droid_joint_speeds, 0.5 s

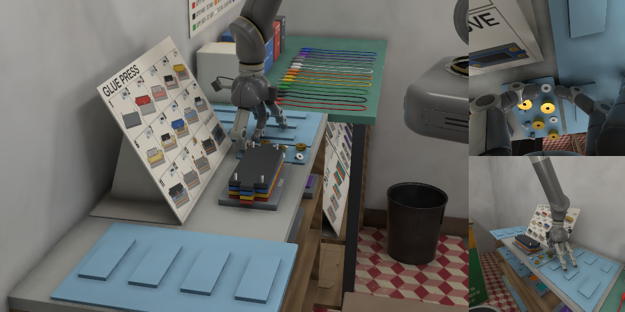R joints 2 49 -7 103 2 33 63, 592 -66 10, 0 0 -100, 7 -100 0, 21, tips 0 -23 158, 30 124 157, 0 21 160, -30 124 157. Torso joints 853. Base. Camera -162 1225 616, 49 -78 -39, -85 -52 -1

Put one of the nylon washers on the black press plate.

[0.00, 0.00, 0.00, 0.00, 0.00, 0.00, 0.00, 0.95, 0.000, 0.013, 0.000, 0.000, 0.000, 0.000, 0.000, -0.016, 0.000, 0.000, 0.000, 0.000, 0.000, 0.000, 0.000, 0.000]
